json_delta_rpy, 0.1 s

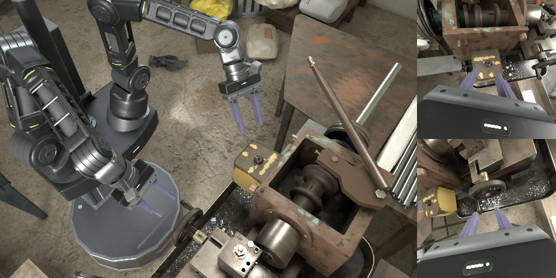R 493 -90 1086, 40 29 -87, 0 -95 -32, 45. L 542 233 1147, 53 -21 -82, -37 -93 0, 50. Camera 823 -312 1912, -37 45 -81, 78 62 0

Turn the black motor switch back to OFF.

{"done": true}
